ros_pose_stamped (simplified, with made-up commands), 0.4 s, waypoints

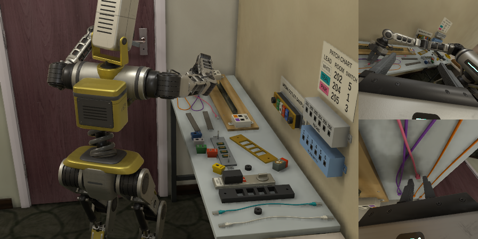R 673 -156 31, 32 39 -86, -77 64 0, 24. L 477 84 297, -22 -96 -15, -97 19 18, 110. Base. Camera -1575 -705 939, 87 24 -42, 26 -97 0
right_pose: {position: {x: 0.6726, y: -0.1558, z: 0.0312}, orientation: {x: -0.410, y: 0.873, z: 0.113, w: 0.238}}
right_gripper: {position: 0.0240}
left_pose: {position: {x: 0.4769, y: 0.0836, z: 0.2966}, orientation: {x: 0.527, y: -0.545, z: 0.358, w: 0.544}}
left_gripper: {position: 0.1100}
base: {forward: 0.0000, left: 0.0000, turn_left: 0.000}

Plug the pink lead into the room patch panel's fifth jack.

right_pose: {position: {x: 0.6787, y: -0.1489, z: 0.0155}, orientation: {x: -0.410, y: 0.873, z: 0.112, w: 0.239}}
left_pose: {position: {x: 0.4769, y: 0.0836, z: 0.2967}, orientation: {x: 0.527, y: -0.545, z: 0.358, w: 0.545}}
